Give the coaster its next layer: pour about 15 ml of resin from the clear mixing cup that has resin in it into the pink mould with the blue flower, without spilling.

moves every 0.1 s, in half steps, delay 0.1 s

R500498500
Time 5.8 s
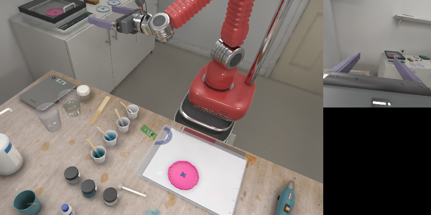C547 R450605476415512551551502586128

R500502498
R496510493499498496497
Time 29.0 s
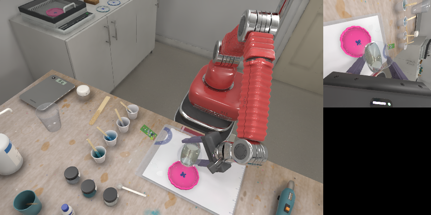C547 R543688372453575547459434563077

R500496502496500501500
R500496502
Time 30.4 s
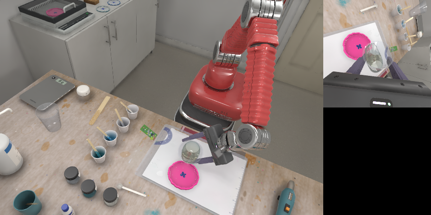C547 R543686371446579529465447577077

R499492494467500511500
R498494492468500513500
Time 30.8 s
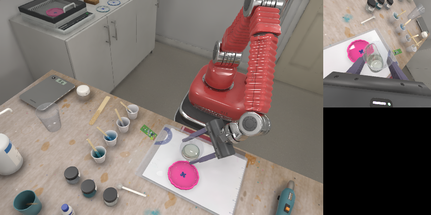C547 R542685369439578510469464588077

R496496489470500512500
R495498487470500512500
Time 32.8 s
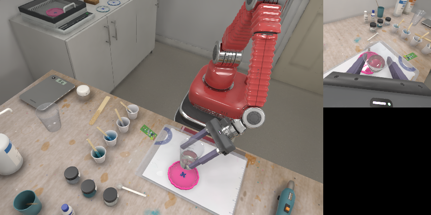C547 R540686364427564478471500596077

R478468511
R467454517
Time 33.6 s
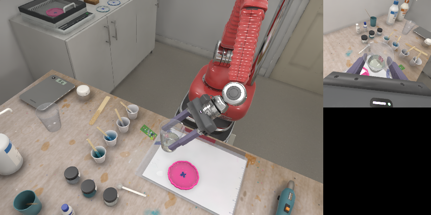C547 R518667372426565480474500597076

R394486520500510502500
R394490522498510502500
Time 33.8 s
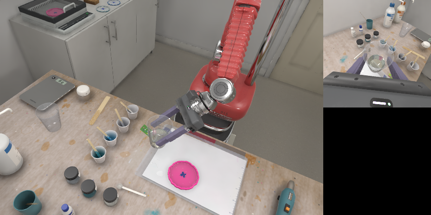C547 R507665374426565483477500597076

R395492526498508502500
R396494531500508500500
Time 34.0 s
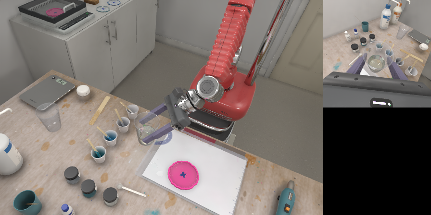C547 R496665376425564485480500598076

R397494533500508500500
R399492537500510502500
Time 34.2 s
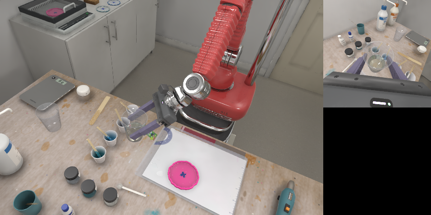C547 R485665380425565487483500599076

R401492543500508502500
R403492546500508500500
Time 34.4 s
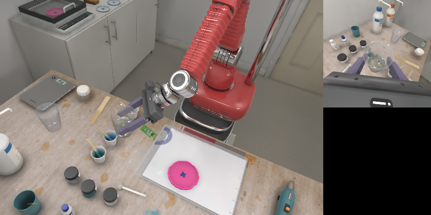C547 R474664384424564490486500599076

R404492550498508500500
R406494552500508502500
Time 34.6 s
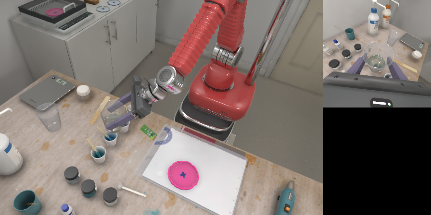C547 R464664389424565492489500599076

R407492556500508502500
R410492559500508500500
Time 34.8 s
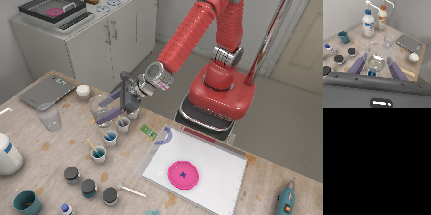C547 R454663394424564494492500600076

R411492565500508500500
R414492567500508502500
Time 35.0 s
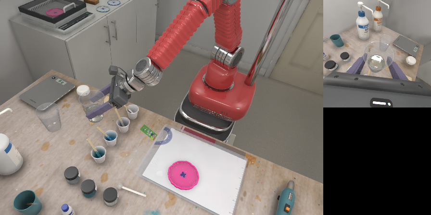C547 R444663401424565496495500600076

R416492568500508502500
R418492570500508502500
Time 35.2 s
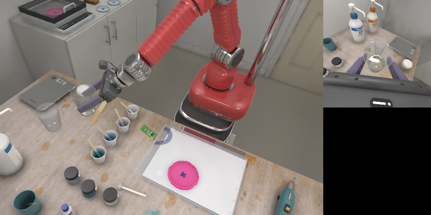C547 R435663408424564498497500600076

R422494575500508500500
R424496577500508500500
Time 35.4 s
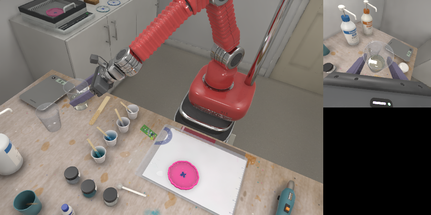C547 R427662415423564500500500600076

R429510574500508500500
R438530568500506502500
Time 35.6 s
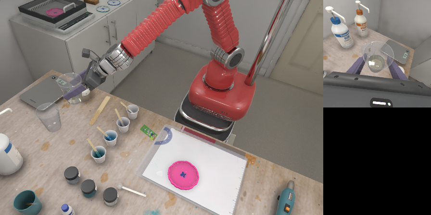C547 R419662423424565502503500600076

R457554550500504502500
R476574531
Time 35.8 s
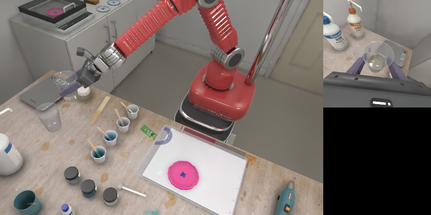C547 R413667430424564504505500600076

R490586512500502500500
R497584505
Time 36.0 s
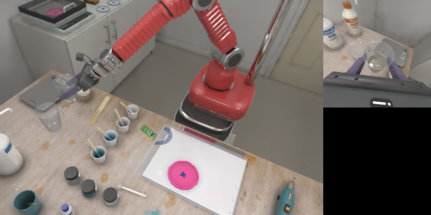C547 R411676433424564504506500600076

R502572500
R502558500
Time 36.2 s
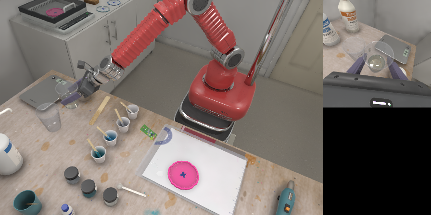C547 R410684433424564505506500600076

R502540500
R500530500
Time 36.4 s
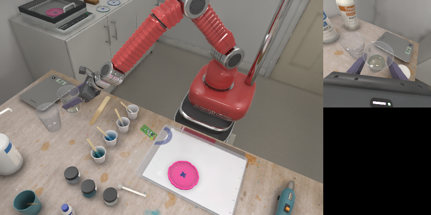C547 R410690433424564505506500600076

R500518500
R500512502
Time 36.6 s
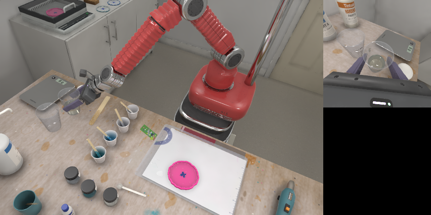C547 R410693433424564505506500600076

R502504502
hold
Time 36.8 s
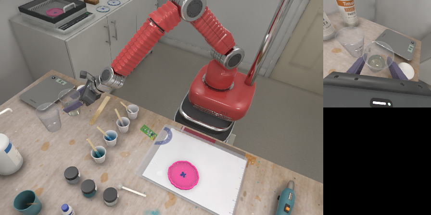C547 R410695433424564505506500600076

hold
hold
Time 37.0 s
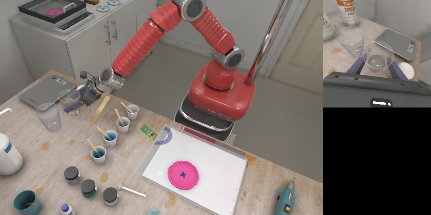C547 R410695433423564505506500600076

R500498500500500500524
hold
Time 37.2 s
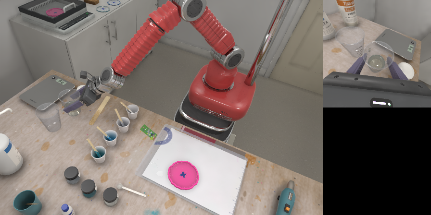C547 R411695433424564505506500600076

hold
hold
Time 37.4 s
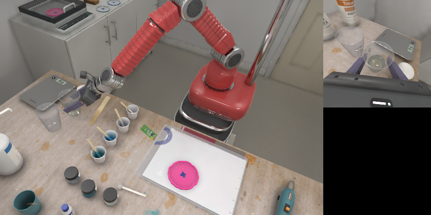C547 R410695433424564505506500600076

hold
hold
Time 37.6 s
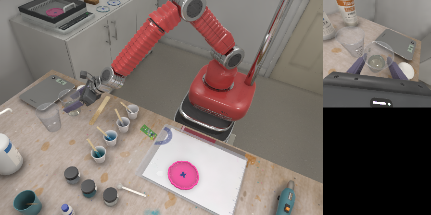C547 R410695433424564505506500600076

hold
hold
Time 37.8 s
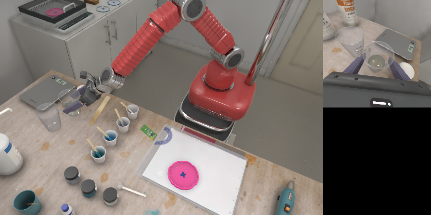C547 R410695433424564505506500600092

hold
hold
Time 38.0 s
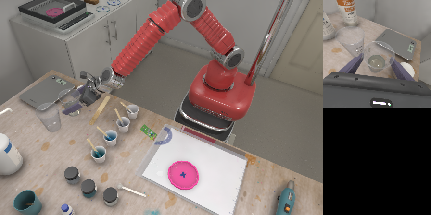C547 R410695433424564505506500600100

R504494501
R508490500
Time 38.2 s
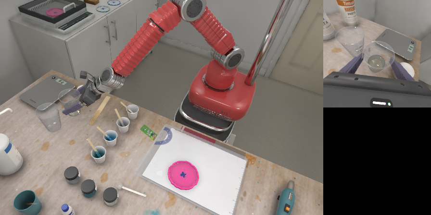C547 R411695433424564505506500600100

R520482500
R532472497
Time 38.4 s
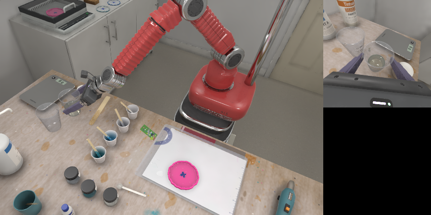C547 R412694433424564505506500600100

R544456497
R556442497
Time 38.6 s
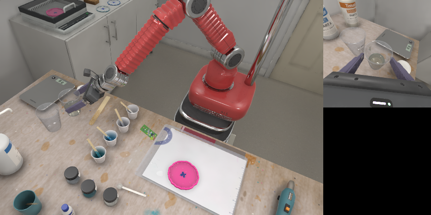C547 R416690432423564505506500600100

R561430498
R557424499
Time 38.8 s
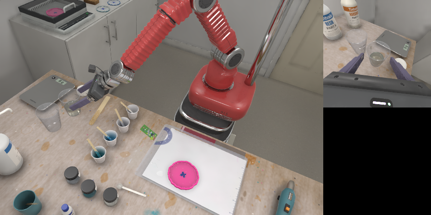C547 R422684432423564505506500600100

R547428499
R536438499
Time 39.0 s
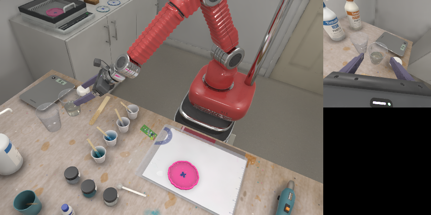C547 R427676432423564505506500600100

R527454501
R516470501
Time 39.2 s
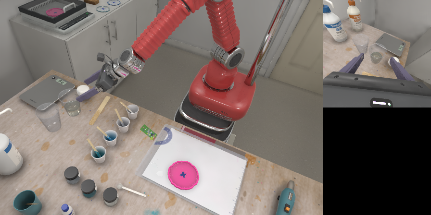C547 R431670432423564505506500600100

R508482500
hold
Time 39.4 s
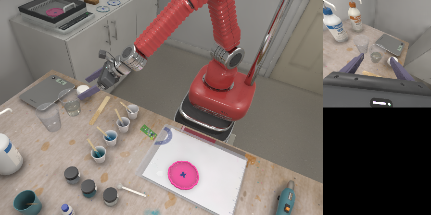C547 R432668432424564505506500600100

hold
hold
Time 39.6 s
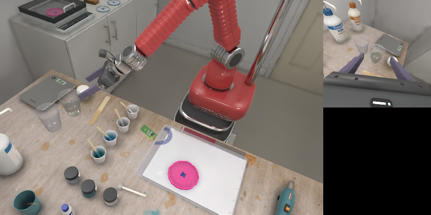C547 R433667432424564505506500600100

R500498500
hold
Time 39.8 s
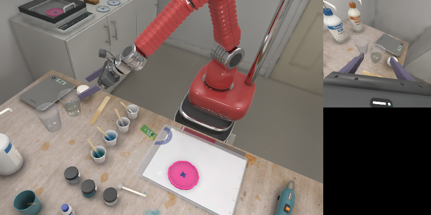C547 R432667432424564505506500600100

hold
hold
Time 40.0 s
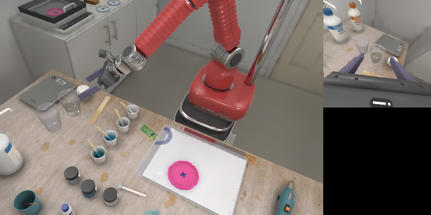C547 R432667432424564505506500600100

hold
hold
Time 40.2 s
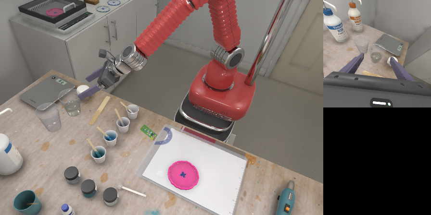C547 R432667432424564505506500600100

hold
hold
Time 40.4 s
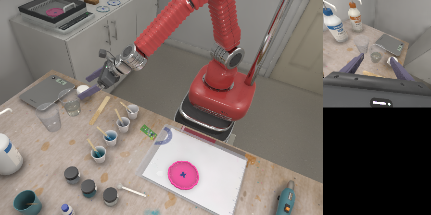C547 R432667432424564505506500600100

hold
hold
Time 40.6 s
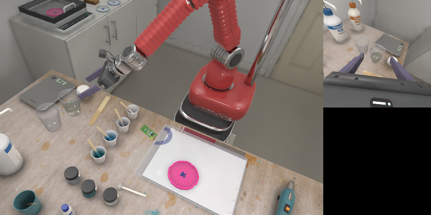C547 R432667432424564505506500600100

hold
hold
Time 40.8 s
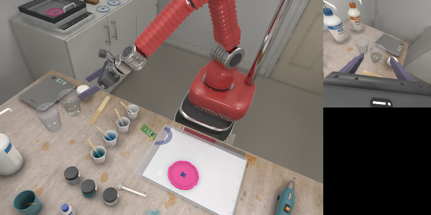C547 R432667432424564505506500600100

hold
hold
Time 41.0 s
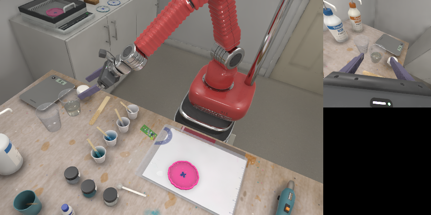C547 R432667432424564505506500600100

done
